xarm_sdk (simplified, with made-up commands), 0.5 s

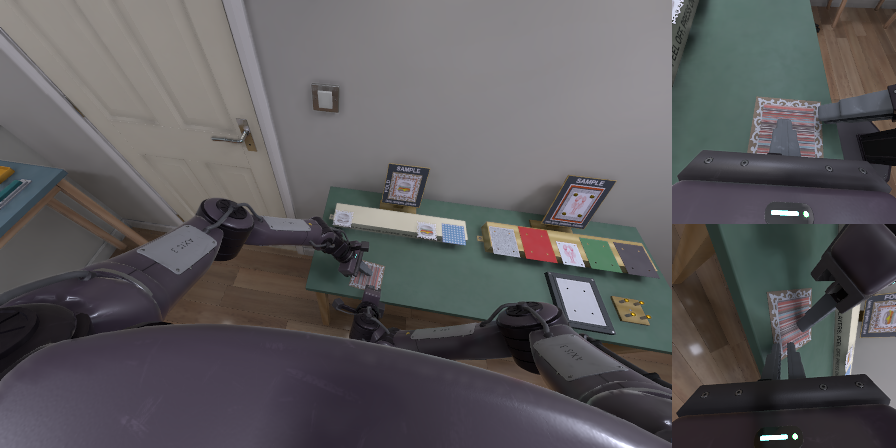R 388 -60 24, 72 -10 -68, 68 -8 73, 9. L 454 -44 19, -8 -65 -75, -99 13 0, 0. Base. Camera 121 13 828, 53 9 -84, 17 -99 0
right.set_servo_cartesian([388.5, -60.2, 24.3, 133.1, 0.4, 82.5])
right.set_gripper_position(68)
left.set_servo_cartesian([454.2, -43.8, 19.0, -179.9, -41.0, -97.4])
left.set_gripper_position(0)
base.move(0.0, 0.0, 0.0)

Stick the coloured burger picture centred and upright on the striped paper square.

right.set_servo_cartesian([375.4, -92.4, 59.8, 128.3, 0.0, 82.6])
right.set_gripper_position(246)
left.set_servo_cartesian([460.9, 17.0, 54.7, -180.0, -40.2, -97.1])
base.move(0.1, 0.0, 0.0)
